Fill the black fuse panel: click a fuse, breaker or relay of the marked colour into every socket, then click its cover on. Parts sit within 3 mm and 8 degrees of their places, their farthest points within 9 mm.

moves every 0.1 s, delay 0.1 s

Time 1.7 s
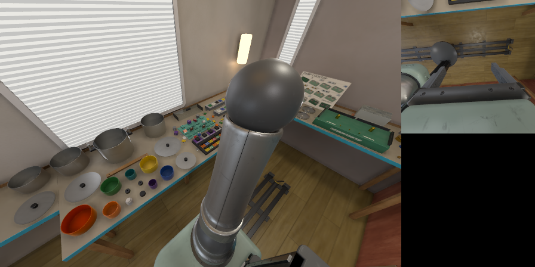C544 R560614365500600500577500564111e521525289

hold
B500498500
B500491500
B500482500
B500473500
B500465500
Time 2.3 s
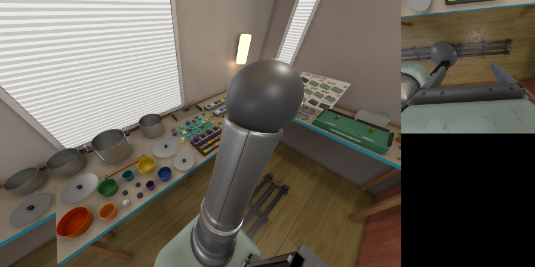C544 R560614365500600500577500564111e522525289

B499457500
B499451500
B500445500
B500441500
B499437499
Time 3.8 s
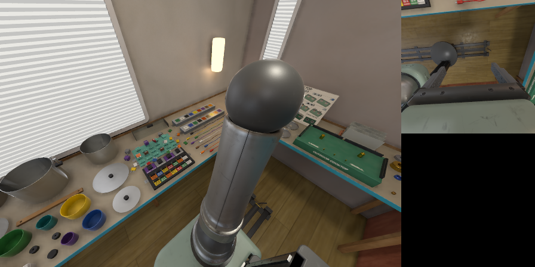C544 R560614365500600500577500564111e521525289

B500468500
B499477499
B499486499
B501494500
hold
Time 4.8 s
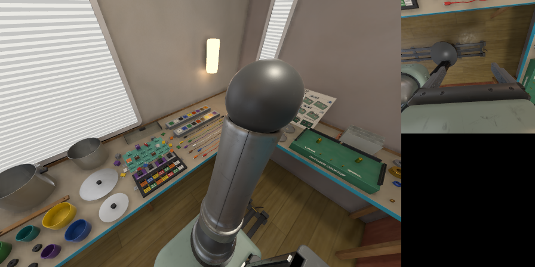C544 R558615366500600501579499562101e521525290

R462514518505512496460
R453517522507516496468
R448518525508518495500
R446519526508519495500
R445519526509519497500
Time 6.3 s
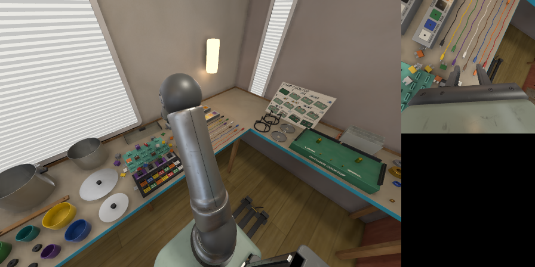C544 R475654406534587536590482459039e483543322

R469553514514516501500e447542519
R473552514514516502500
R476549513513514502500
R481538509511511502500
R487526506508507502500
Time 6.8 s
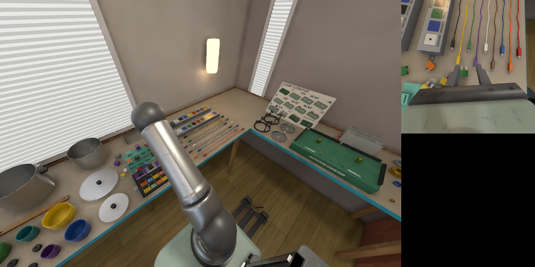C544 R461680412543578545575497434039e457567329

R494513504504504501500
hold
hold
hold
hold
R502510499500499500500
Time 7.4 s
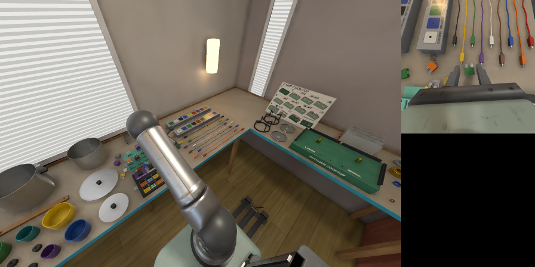C544 R459684414544577547573500432039e454571330

R502519498
R501520498
R500515499
R500508500
hold
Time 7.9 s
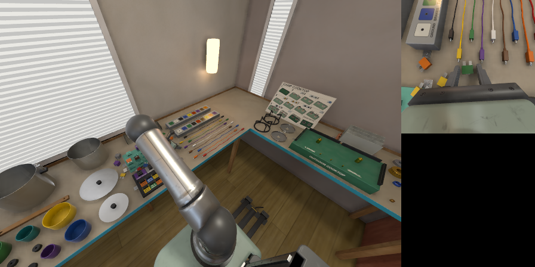C544 R460692413544577547573500432039e451576331

hold
R500500500500500501461
hold
hold
hold
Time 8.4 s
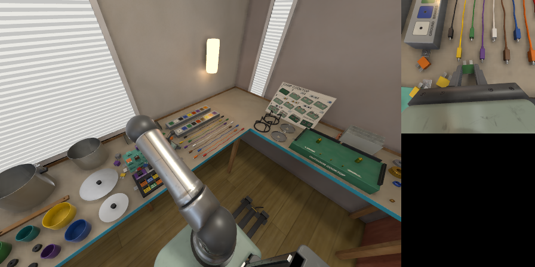C544 R460692413543577547573500432028e451576331

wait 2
R500495500
R499489498499499499500
R497484491490495496500
R494481484479490492500
R492481477470485490500
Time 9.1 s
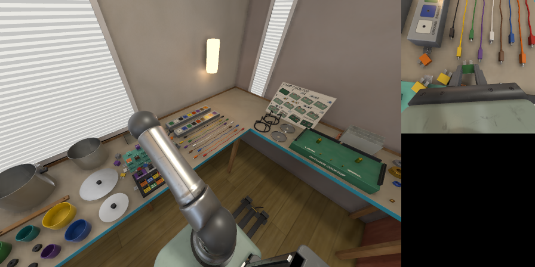C544 R458685409545581538578486439028e457570333

R490483471464482491500
R488487469462481493500e528501520
R488491468461480495500e521509520
R488494466461480497500e514515518
R488495465461480499500e509519517
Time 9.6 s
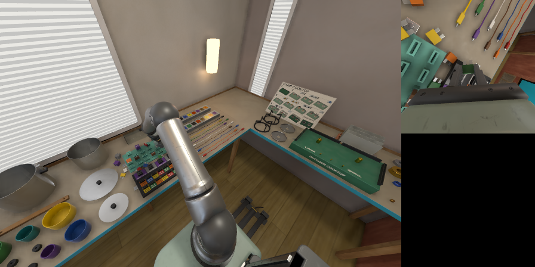C544 R452679392548587495587451496028e470571342

R488495465461481502500e507522517
R487495465461482505500e505525517
R488496466462482507500e504528516
R488497467463484509500
R491501472469488509500
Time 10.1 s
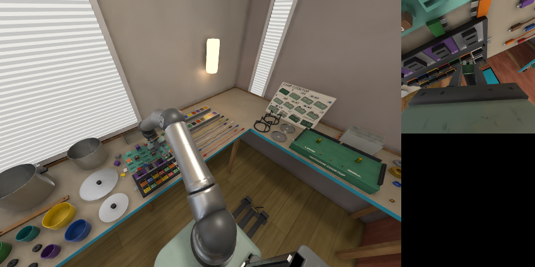C544 R445676373549573452582481555028e473584351

R493505479476491507500
R496508488487495504500
R498509496496499501500
R500505500
R500502501500500500500
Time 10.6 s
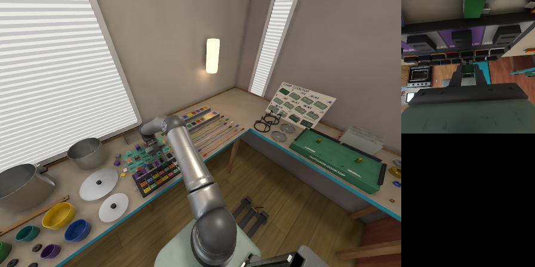C544 R443679367549564441577500563028e473592353

hold
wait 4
R500501499
R501503499
R501504500
R500504500
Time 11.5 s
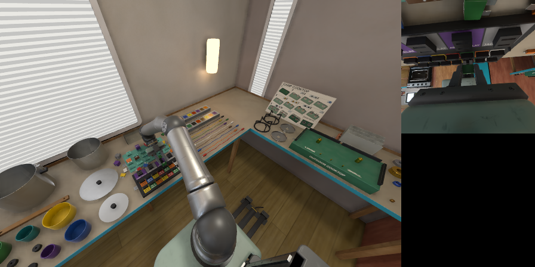C544 R443680367549564441577500563028e472593354

R500504500
R500505500
hold
hold
hold
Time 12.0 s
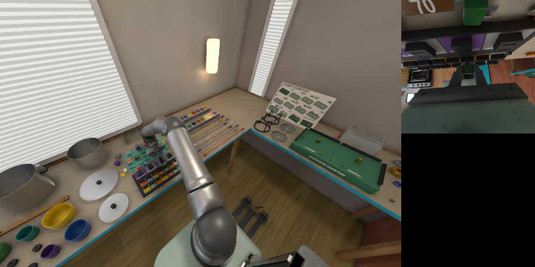C544 R443682367549564441577500563028e472594354

R500504500
R500507500
R500508500
R500509500500500500500
R500508500
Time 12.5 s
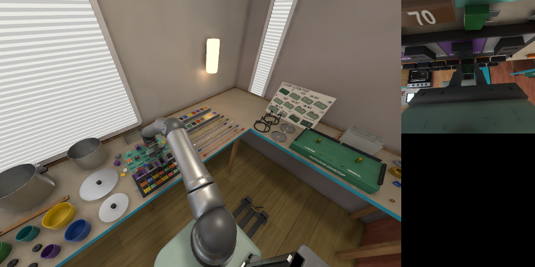C544 R443684367549563440577500563028e471596354

R500509500
hold
hold
R501505500
R501502500502500502510
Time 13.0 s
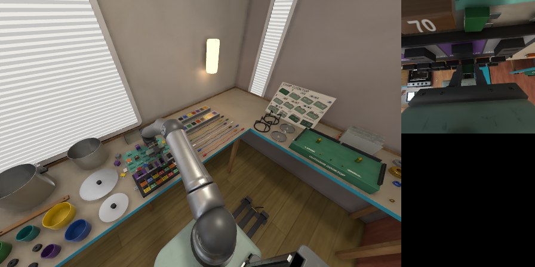C544 R443684367550562440577500563028e471597354

R501501500502500502507
R500499500501500501500
hold
hold
hold
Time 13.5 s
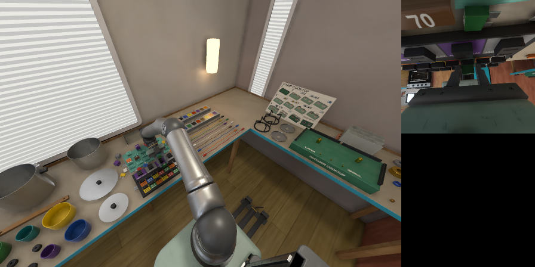C544 R443684367549564441577500563035e471596354

hold
hold
R500492500
R498485502501500501500
R486484510506500505500
R471487519512500510504
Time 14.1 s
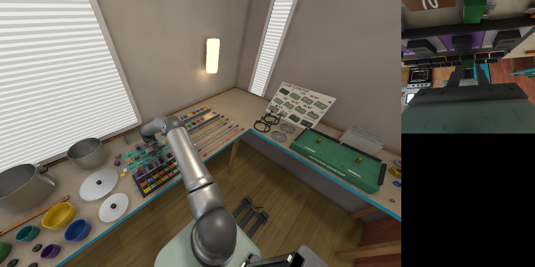C544 R440679369547568443577500563035e471591353

R459491528517500514500
R452494533520500516500e492493494
R449498535521500517500
R448500536521500518500
R448500536522499518500
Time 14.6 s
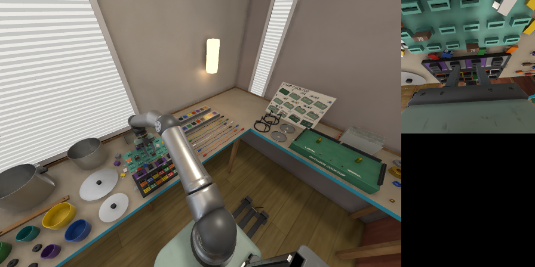C544 R415676387522594473577500563039e466588349

R449500536522500518500
R450500534521500518500
R454501532519500516500
R464500525515500513500
R475501517511500509500
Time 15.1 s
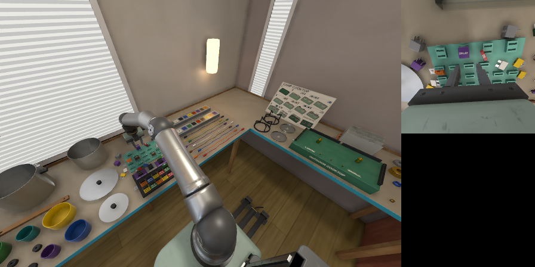C544 R390676405493599508577500563039e461589346

R487501509506500505500
hold
hold
hold
hold
hold
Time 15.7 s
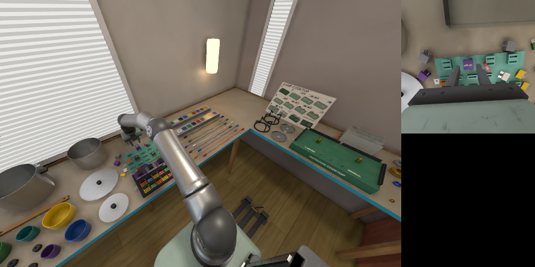C544 R386676407489598514577500563039e460589345

R499511501
R499522502499499500500
R499523501
R500517500e499513504
R500509500
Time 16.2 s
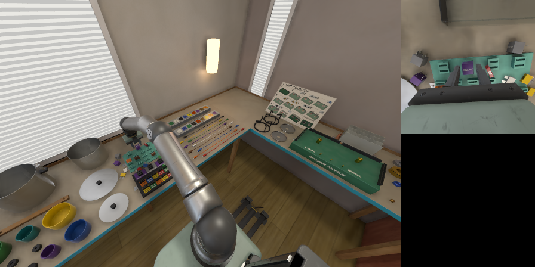C544 R386684407489599513577500564039e459595347

hold
hold
R500500499500500500462
hold
R500500500
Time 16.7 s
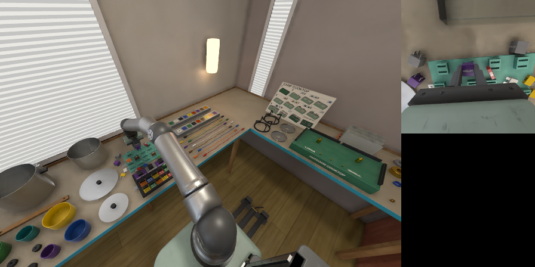C544 R386685407489599513577500564027e459596347

hold
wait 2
R500493500
R502485499
R512479493
R525478485
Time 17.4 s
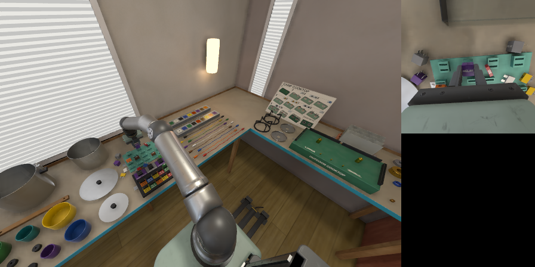C544 R388680406489599513577500564027e462589346

R538481477
R547487471
R551493469e536452490
R552498468500500499500e534459488
R551500468
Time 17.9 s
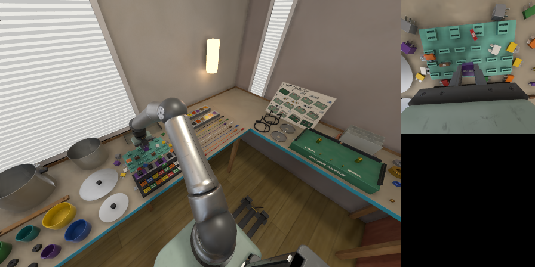C544 R413674391489598514577500564027e480562341

R549501469
R541505475
R530509482
R515510491500500500500
R505509497
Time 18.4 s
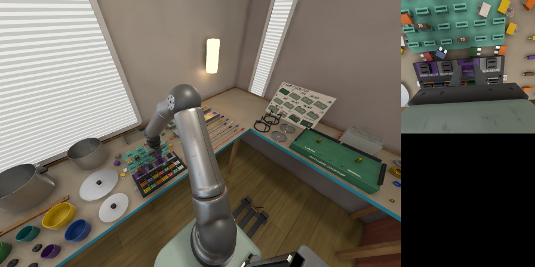C544 R432677379489598514577500564027e488552335

hold
hold
hold
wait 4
R500502500
R500504500499500500500
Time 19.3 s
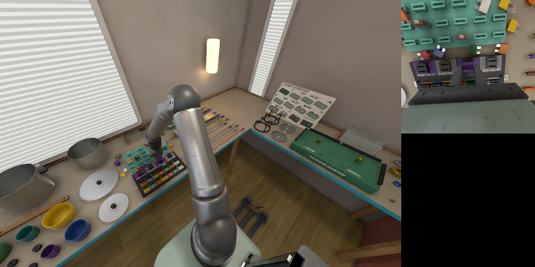C544 R433678379489598514577500564027e488552336

R500505500
R500504500
R500504500
R500505500
R500504500
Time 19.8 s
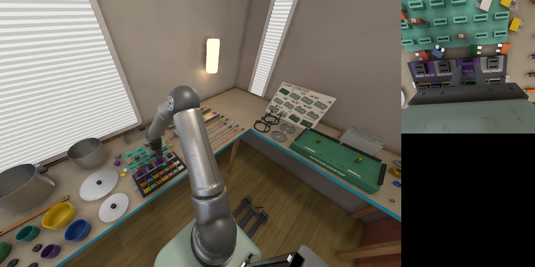C544 R433680379489599513577500564027e487554337

hold
hold
R500506500
R500510500
R500512500
R500513500
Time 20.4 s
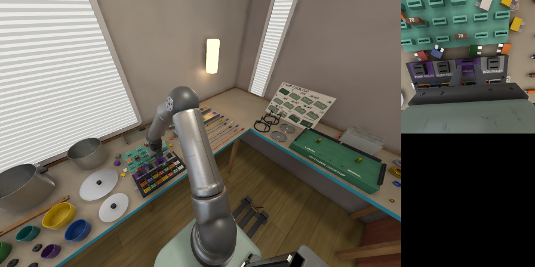C544 R432682379489598513577500564027e486555338

R500515500
R500516500
R500516500
hold
R500516500
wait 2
R500518500
R500519500
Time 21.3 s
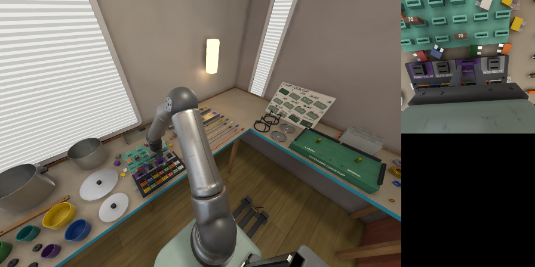C544 R432682379489598514577500564027e485555338

R500518500
hold
hold
R500509500
R500503500499500500510
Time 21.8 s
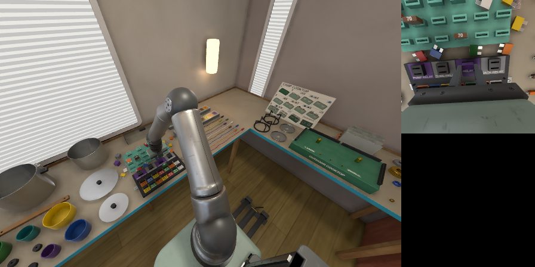C544 R432683379489598513577500564027e486555338

R500501500
hold
hold
R500500500
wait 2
R500492500
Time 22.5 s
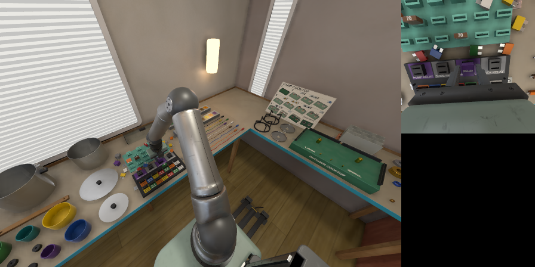C544 R433683378489599513577501564037e486555338

R499485503500499499500
R493484516500494498500
R486487532498488496464
R481493546497483495500e504535530
R478499554496479494500
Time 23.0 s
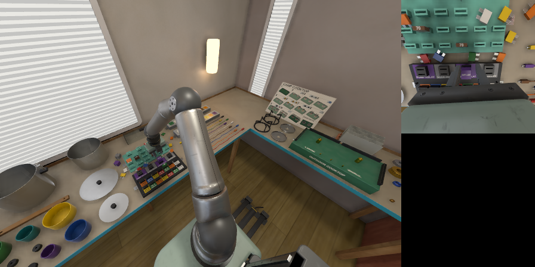C544 R428676388492599510568499573006e489562344

R478507555496478494500
R478513550497479495500
R484516538498484496500
R490515525498489497500
R495508512
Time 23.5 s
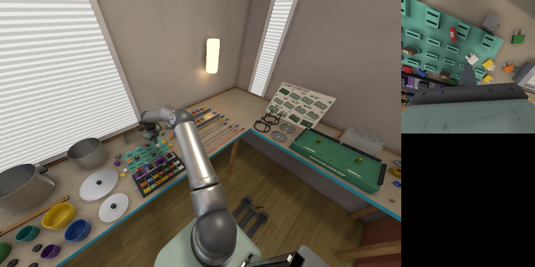C544 R418681414500600500538500593000e478591355

hold
hold
hold
hold
R500500500500499500500
